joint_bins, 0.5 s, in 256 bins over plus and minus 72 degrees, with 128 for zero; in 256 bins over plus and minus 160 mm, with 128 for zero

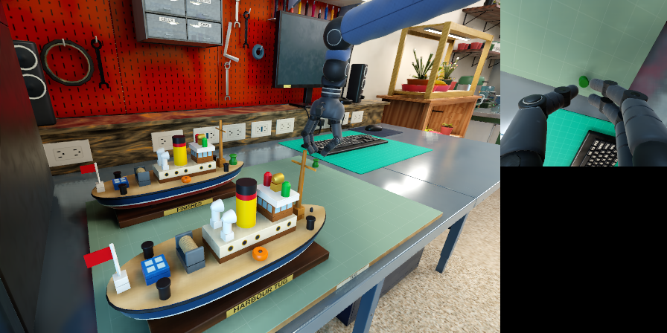R joints 104 45 -123 70 -68 19 93, 908 -524 927, 4 6 -100, 92 38 6, 18, tips 0 -21 177, 15 20 178, -15 19 178. Torso joints 717. Camera 300 76 1174, 82 -44 -36, -47 -88 3

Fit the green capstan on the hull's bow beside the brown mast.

127 128 128 127 129 128 128 40 128 124 128 128 132 128 128 132 128 128
